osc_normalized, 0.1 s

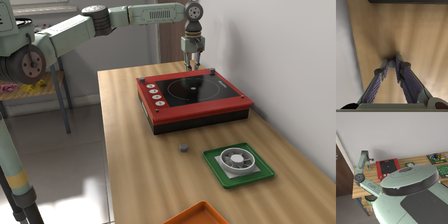R 847 -109 19, 0 0 -100, -87 50 0, 19. Base. Camera 15 -794 441, 61 62 -50, 70 -72 -3

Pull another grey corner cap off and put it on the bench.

[0.000, 0.000, 0.000, 0.000, 0.000, 0.000, 0.44, 0.000, 0.000, 0.000]
